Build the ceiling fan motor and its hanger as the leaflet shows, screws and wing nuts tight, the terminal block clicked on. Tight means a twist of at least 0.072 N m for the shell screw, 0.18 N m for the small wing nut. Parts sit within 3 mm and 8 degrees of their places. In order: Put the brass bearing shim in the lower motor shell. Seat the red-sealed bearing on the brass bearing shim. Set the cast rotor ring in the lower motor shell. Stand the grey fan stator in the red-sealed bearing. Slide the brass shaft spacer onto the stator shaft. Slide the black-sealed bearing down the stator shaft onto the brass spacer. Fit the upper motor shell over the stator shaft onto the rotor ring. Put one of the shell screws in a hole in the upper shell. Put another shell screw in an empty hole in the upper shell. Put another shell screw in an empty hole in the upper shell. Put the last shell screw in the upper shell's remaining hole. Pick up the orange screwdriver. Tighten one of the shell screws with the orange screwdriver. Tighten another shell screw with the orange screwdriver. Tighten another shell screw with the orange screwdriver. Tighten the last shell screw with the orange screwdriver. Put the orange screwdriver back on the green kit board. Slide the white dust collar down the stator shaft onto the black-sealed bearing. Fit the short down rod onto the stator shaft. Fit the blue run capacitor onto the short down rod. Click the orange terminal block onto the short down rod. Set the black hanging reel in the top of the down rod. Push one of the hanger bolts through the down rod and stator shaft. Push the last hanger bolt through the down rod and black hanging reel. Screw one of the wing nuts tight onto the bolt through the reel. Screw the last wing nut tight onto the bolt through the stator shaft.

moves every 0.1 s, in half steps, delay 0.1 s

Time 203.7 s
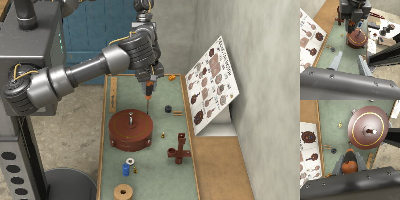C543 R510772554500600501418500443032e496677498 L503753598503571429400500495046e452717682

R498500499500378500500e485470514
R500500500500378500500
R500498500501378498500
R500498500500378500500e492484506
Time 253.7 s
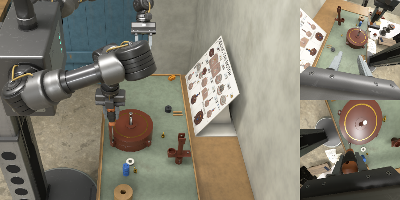C543 R473772514501600498597499475032e497668472 L503753598503571429400500495046e452717682

R497510501504624501500e501502496
R499510502504624501500e502504494
R499510502504624501500e502506492
R499510502504624501500e502506492
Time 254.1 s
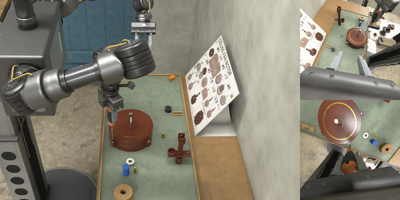C543 R473772514499600498540499408032e497666472 L503753598503571430400500495046e452717682

R501510504504622501500e502506494
R501510504504622501500e501506496
R501510503503624499500
R501510503503622499500
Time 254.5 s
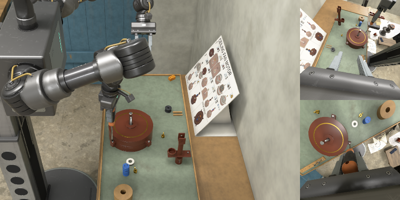C543 R472772514499600499454499411032e496665472 L503753598503571430400500495046e452717682

R501510503503622499500
R501510503503620499500e501500504
R502510501503610499500e498498506
R502508501503594499500e499500504
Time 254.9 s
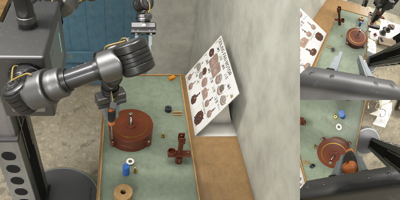C543 R472772514499600500403499477032e496664472 L503753598503571430400500495046e452717682

R502502501503558499500
R502496501503516499500
R502496501501466498500
R500496500500426500500
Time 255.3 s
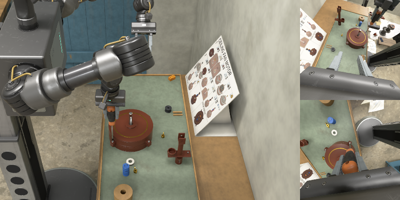C543 R473772514500600501400500492032e495663472 L503753598503571430400500495046e452717682

R498498499500400500500
R500500500500388500500e503504497
R500500500500380500500
R500500500500378500500
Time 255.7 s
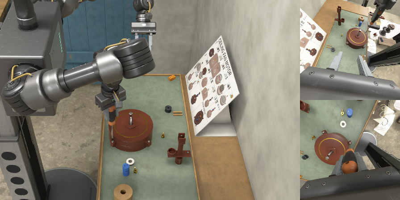C543 R473772514499600501437500423032e496665470 L503753598503571430400500495046e452717682

R500500500500378500500e502504501
R500500500500380500500
R500498500500380500500
R498498499500378500500e502504501
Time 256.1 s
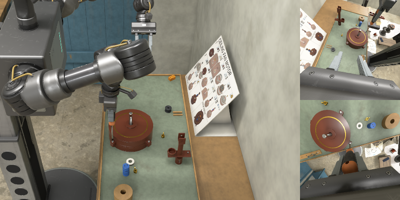C543 R473772514499600499521500402032e497666471 L503753598503571429400500495046e452717682

R500500500500378500500
R500500500502378501500e499504502
R500500500502378501500
R501500498500380500500
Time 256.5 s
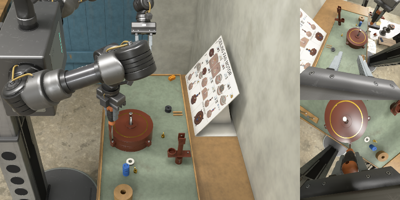C543 R473772514499600499589500455032e497667471 L503753598503571429400500495046e452717682

R499500497500378500500e501504503
R498500499500378500500
R500500500500378500500
R500500500500378500500e503506497
